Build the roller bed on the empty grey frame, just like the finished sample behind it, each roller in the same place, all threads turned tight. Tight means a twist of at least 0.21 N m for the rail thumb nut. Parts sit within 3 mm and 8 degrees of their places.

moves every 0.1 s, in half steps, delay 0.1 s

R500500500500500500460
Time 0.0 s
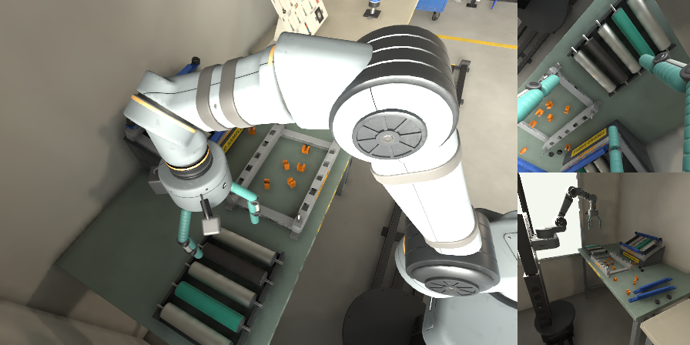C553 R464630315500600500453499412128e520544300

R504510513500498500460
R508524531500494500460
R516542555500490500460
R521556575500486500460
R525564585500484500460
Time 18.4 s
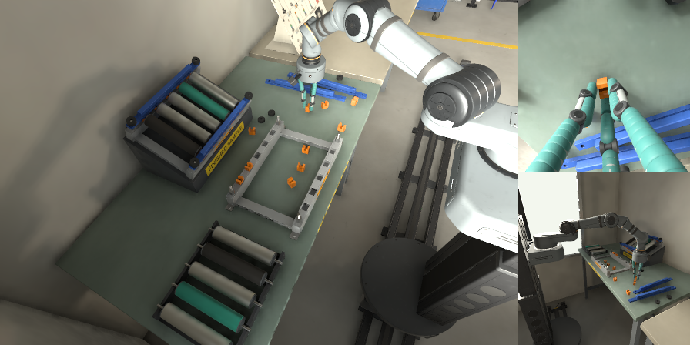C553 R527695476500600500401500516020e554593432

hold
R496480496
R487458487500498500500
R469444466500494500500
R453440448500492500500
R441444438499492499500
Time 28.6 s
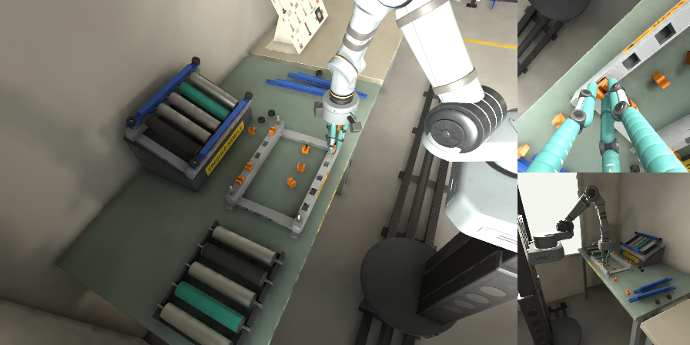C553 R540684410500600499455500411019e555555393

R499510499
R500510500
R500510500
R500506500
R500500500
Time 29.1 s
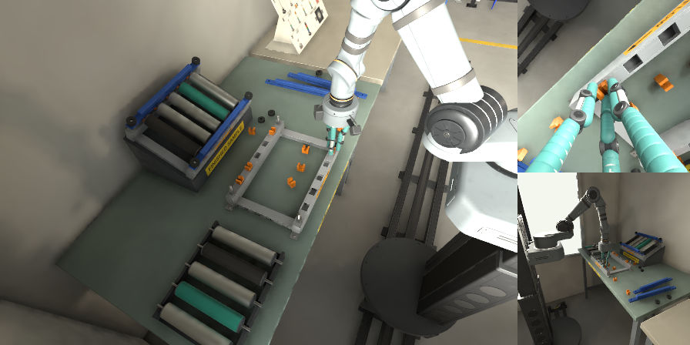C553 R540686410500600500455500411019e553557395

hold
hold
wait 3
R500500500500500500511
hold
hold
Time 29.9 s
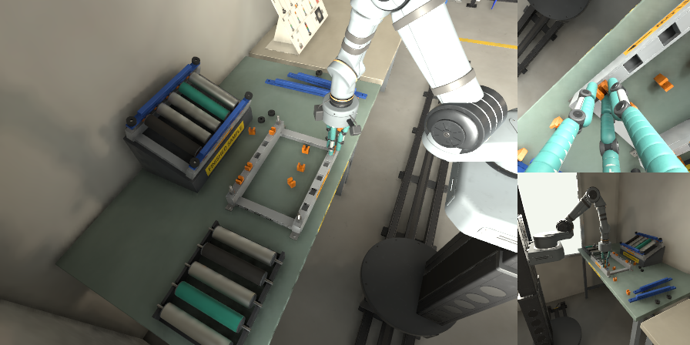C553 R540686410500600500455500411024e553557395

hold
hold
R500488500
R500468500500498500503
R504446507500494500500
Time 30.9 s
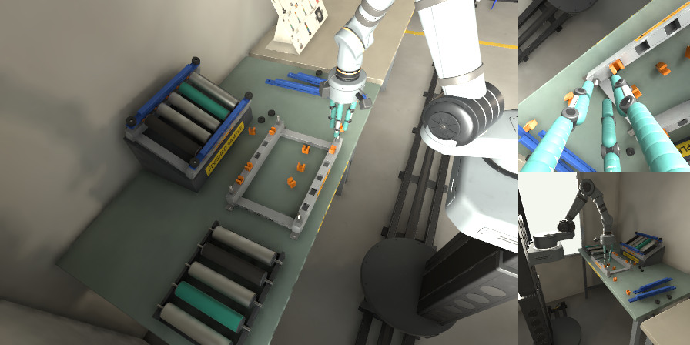C553 R545671420500600500466500406033e563547392

R535540583500484500500
R534546579501484499500
R532552572503484500500
R527556561501486501500
R517548540501490501500
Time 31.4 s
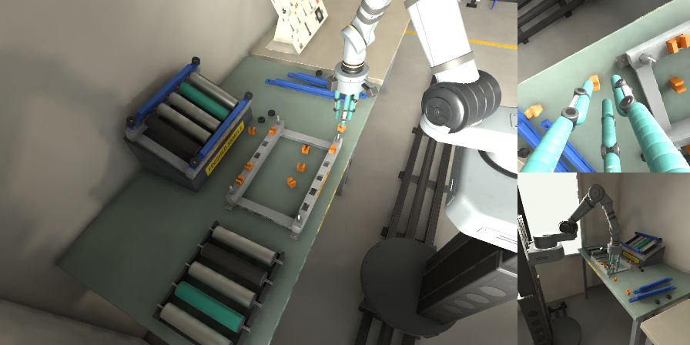C553 R554683441500600500481500402033e566557414

R506536517503494500500
R500520503
hold
R501500499
hold
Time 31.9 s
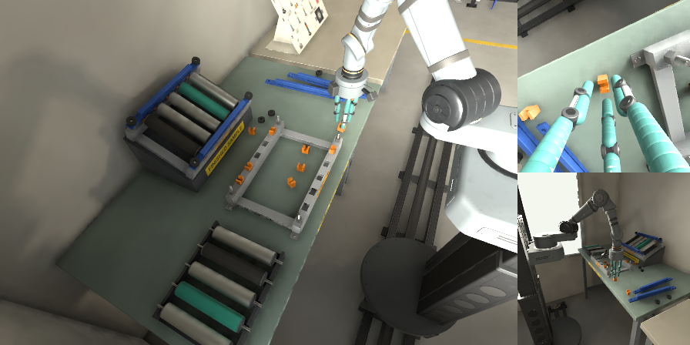C553 R555690445500600500485501401033e566563421

hold
R499508501500502500500
R499520501499508501493
R500526503499508501500
R500524503
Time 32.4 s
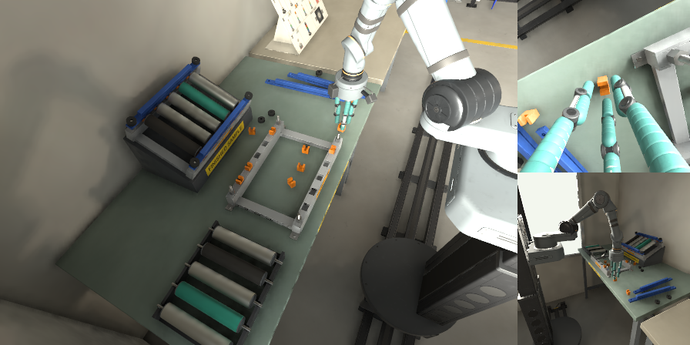C553 R555693445500600500481500402029e566565422

R500518500
hold
hold
R500498500500500500487
hold
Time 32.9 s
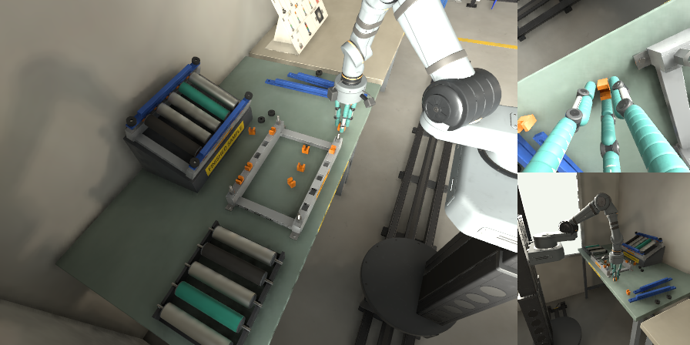C553 R555696446500600500480500402026e565568424

hold
hold
hold
hold
R500500500500500500490
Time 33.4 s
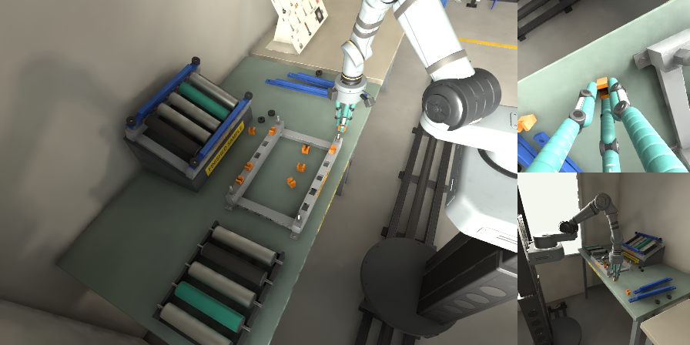C553 R555696446500600500480500402020e565568424

hold
hold
hold
hold
R499478499500508500500
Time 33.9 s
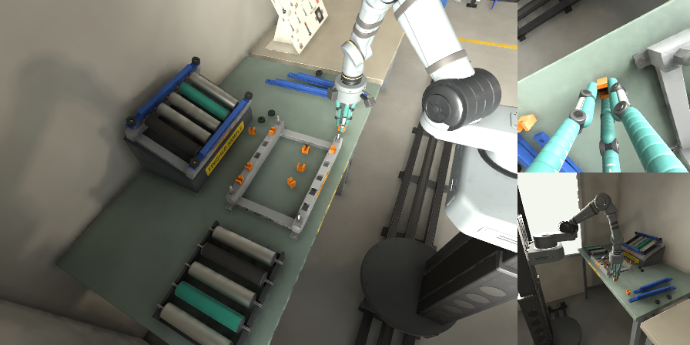C553 R555696446500600500480500402020e565568424

R499452496500518500500
R494426486500530500500
R487414473500540500500
R477418452499546499500
R469434435499546499500
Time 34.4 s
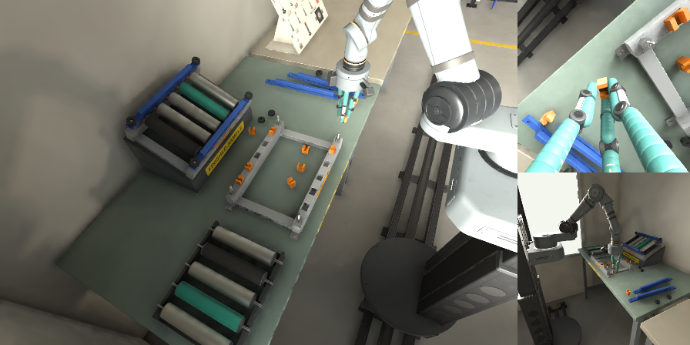C553 R553679441499600501456500410020e568557414

R462456419499546499500
R459476408499548499500
R455492404499548499500
R452504404500546500500
R453512405500546500500
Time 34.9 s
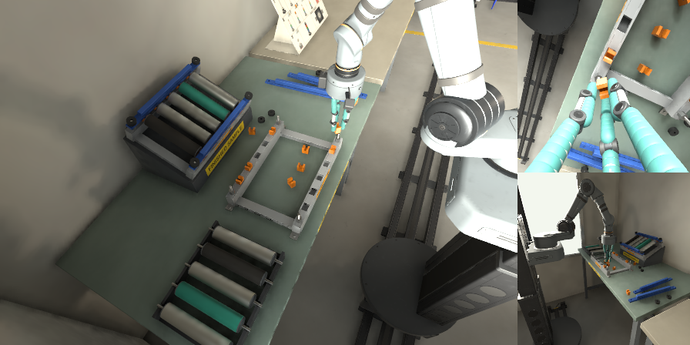C553 R542670418500600500421500438019e563548393

R455514404500548500500
R456516405499548501500
R456520408499546501500
R459528416500544500500
R466536429500540500500
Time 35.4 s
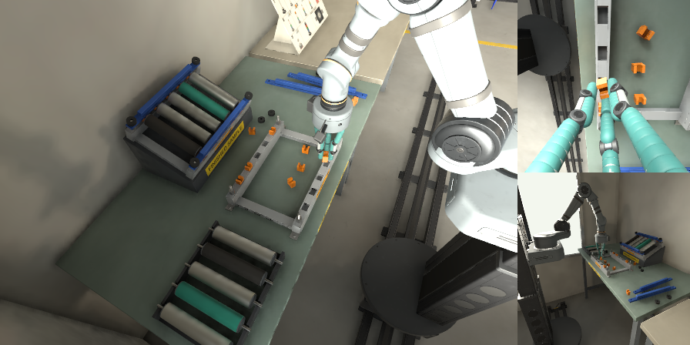C553 R530675392500600500402501478019e554549375

R479536459500528503500
R493530484500516503500
R500516497499508501500
hold
hold
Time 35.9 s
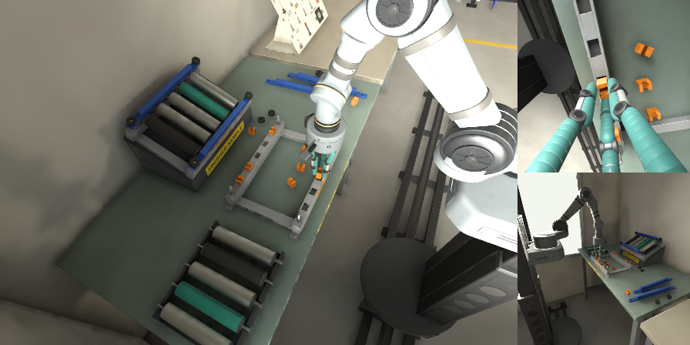C553 R527682384500600500400500497019e547555370

R500500500
hold
R501504501500508500500
R503508500500514500500
R501508499
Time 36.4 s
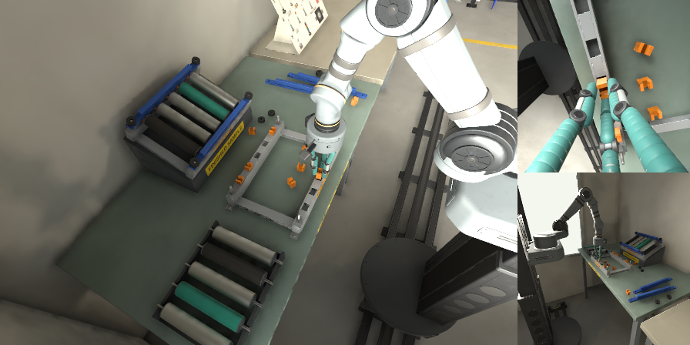C553 R527683384500600500400500501019e547555370

R501508499
R500510500
R500512500
R500510500
R500508500
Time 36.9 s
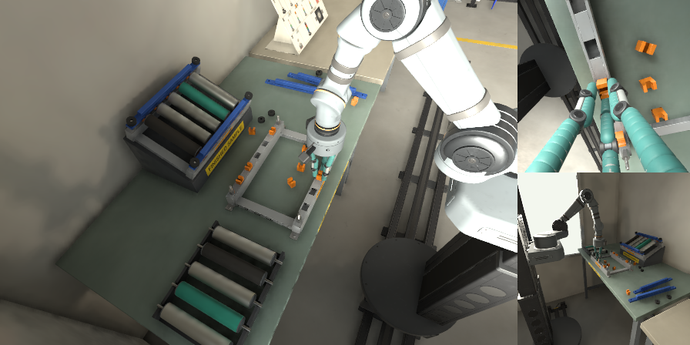C553 R527686384500600500400500503019e545557371

hold
R500502500
hold
hold
R500502500499500499511
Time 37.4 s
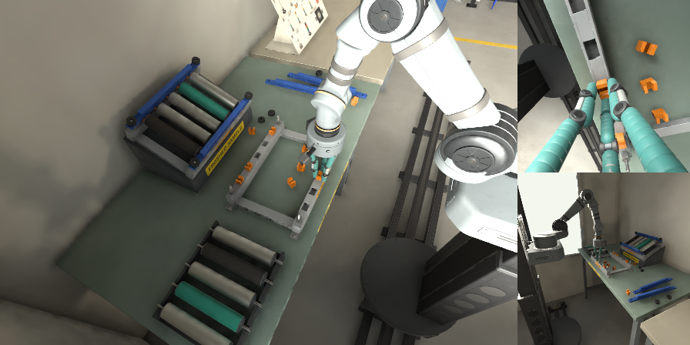C553 R527686384500600500400500503019e545558372

hold
hold
hold
hold
hold
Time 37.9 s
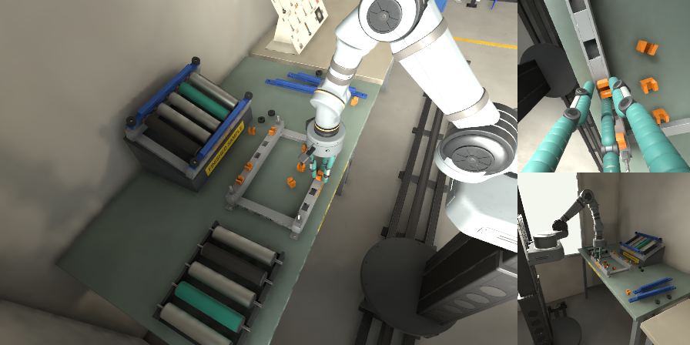C553 R527687384500600500400500503030e545558372

R500492500500502500500
R499474501500504500500
R491462511501510499504
R479464530501520499500
R463482548500528500500
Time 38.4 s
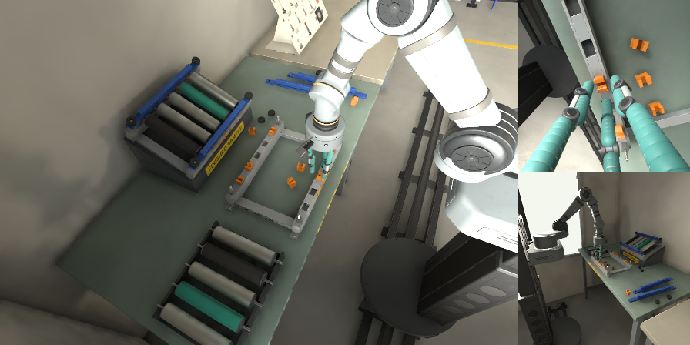C553 R526681385500600500400500509034e547555370

R449508562500532500500
R450532564500534500500
R460544551500530500500
R474544531501524501500
R489534514501514501500
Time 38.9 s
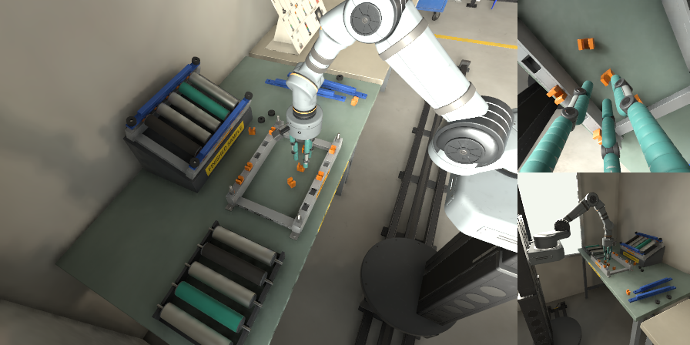C553 R514686400502600500407502537034e541562380

R497520503500506503500
R500508500
R500502500501500501500
hold
hold
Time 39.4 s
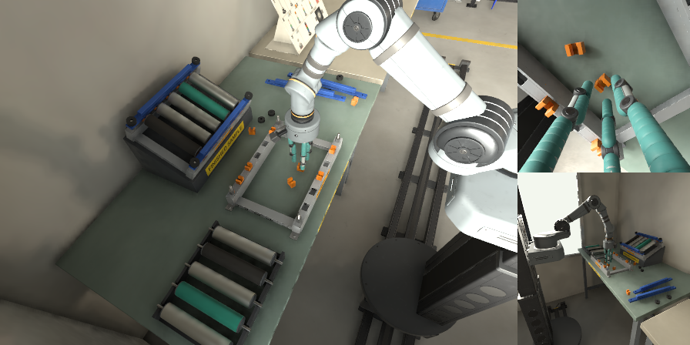C553 R513690401500600500409500541034e539567382

R500512497500498500500
R499522496500496500493
R499524496
R499520499
R500512500
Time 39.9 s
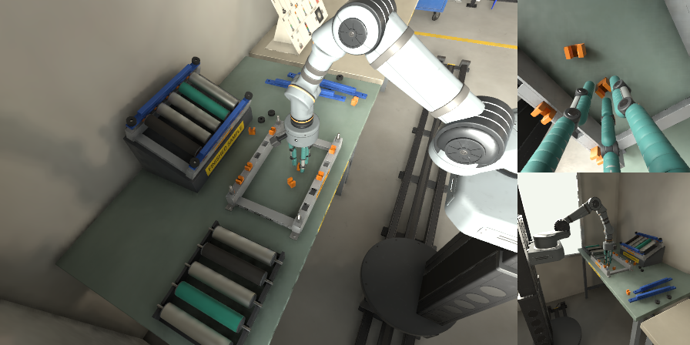C553 R513694400501600500408501540027e537569382

hold
hold
R500500500500500500486
hold
hold
hold
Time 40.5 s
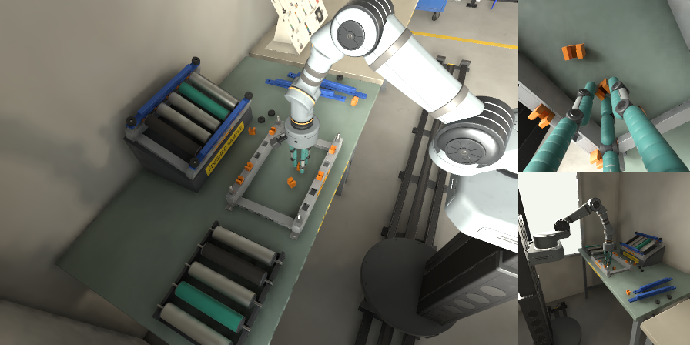C553 R513695400501600500408500540022e537570383

hold
hold
R500500500500500500492
hold
hold
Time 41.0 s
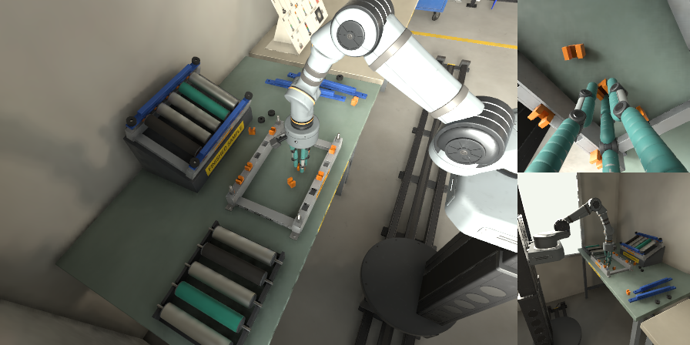C553 R513695400501600500408500540020e537570383

hold
hold
R501484496500488500500
R501468490500474500500
R506458475500454500500
R510456459500436500500e518458462
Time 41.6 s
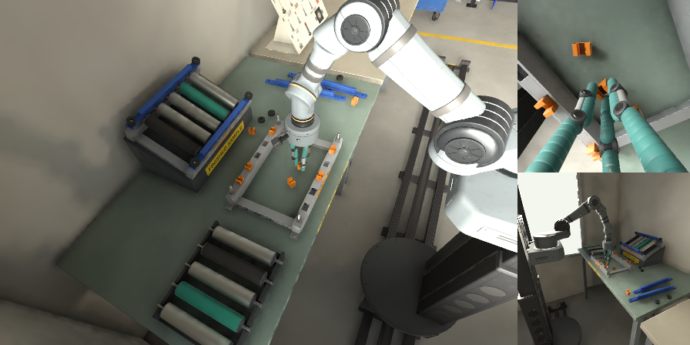C553 R513691399500600500404500526019e538567381

R510458448500430500500e518462453
R511464443499430499500
R513468442499428499500
R513472442499428499500
R511474438499428499500
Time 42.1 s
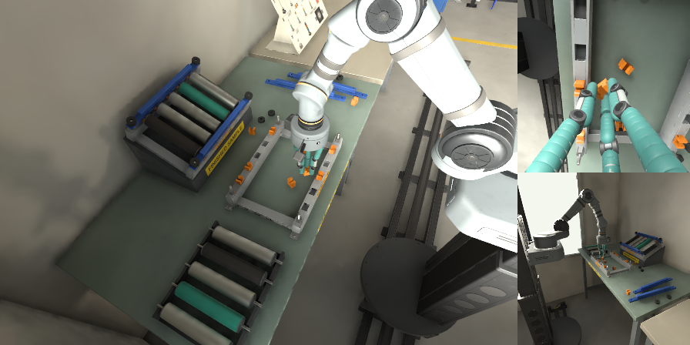C553 R517680384499600501408500460019e543557370

R511482438499430499500
R511500446499434499500
R509518458500442500500
R506526477500460500500
R503524492499478499500
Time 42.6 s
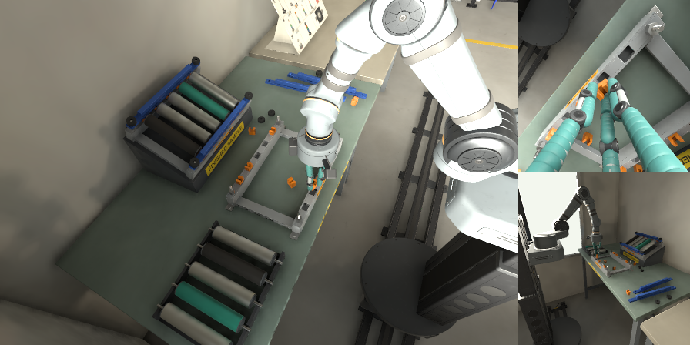C553 R520680370499600501447500415019e544552360

R500514500499490499500
R499504501
hold
hold
R500500500500498500500
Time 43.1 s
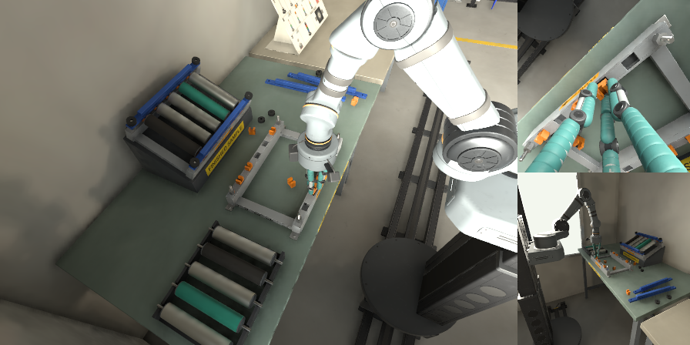C553 R520682369500600500453500412019e542554361

R500504500500494500500
R500508500500494500500
R500510500
R499510501
R499510501
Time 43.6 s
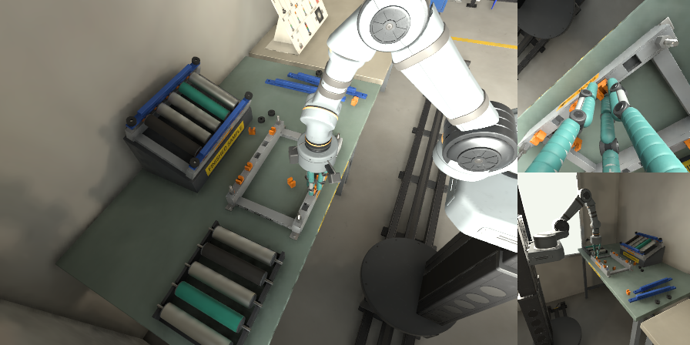C553 R520684369500600500456500410019e541555361

R500510500
R500510500
R500508500
hold
hold
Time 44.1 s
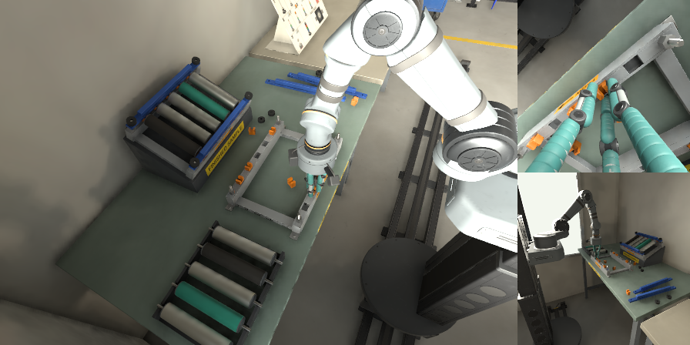C553 R520686370500600500456500410019e539557362

R500500500500498500511
hold
hold
hold
R500498500
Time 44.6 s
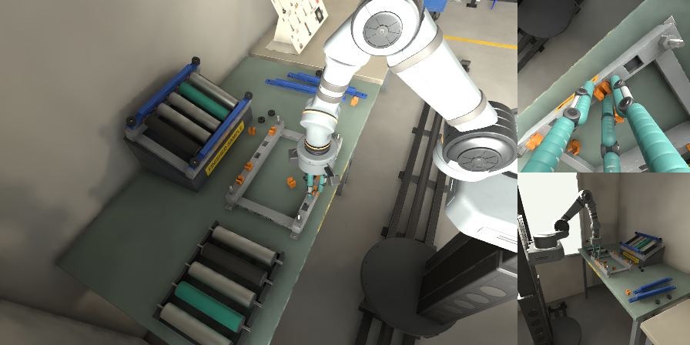C553 R520686370500600500457500410031e539557362

R500484500
R496470504500502500503
R482468521
R463474540500504500500
R448494555
